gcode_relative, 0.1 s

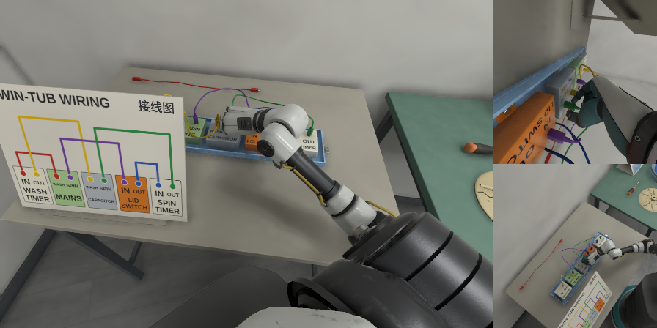R 531 -328 64, 75 -33 -57, 40 92 0, 7, tips 15 31 124, 15 64 125, 7 42 71, -10 39 64, -22 39 58. Base. Camera 82 -48 557, 48 -36 -80, -56 -83 3

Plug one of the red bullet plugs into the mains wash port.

G91 G1 X0.0 Y0.0 Z0.0 A0.0 B0.0 C0.0 S6.8
M100 (ring) 0.1 1.0 1.3
